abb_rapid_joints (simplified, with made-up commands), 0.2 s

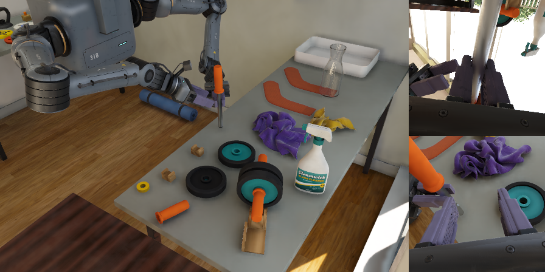R joints 94 32 -105 126 -24 -36 -70, 457 77 193, 51 67 -54, 79 -61 -1, 55. L joints 66 72 -123 120 42 12 55, 445 173 127, 64 -77 0, 77 64 5, 17. Torso joints 586. Base. Camera 1099 -796 826, -49 64 -59, 81 59 -3
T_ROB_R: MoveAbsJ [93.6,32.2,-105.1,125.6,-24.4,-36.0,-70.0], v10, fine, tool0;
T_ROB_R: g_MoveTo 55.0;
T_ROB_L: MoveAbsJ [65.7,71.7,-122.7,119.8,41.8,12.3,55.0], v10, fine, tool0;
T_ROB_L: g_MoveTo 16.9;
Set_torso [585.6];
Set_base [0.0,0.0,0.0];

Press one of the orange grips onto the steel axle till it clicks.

T_ROB_R: MoveAbsJ [92.8,38.2,-108.2,123.1,-21.3,-30.9,-75.4], v400, fine, tool0;
T_ROB_L: MoveAbsJ [66.7,72.2,-123.0,120.4,41.3,12.1,43.9], v30, fine, tool0;
T_ROB_L: g_MoveTo 0.1;
Set_base [0.0,0.1,0.0];
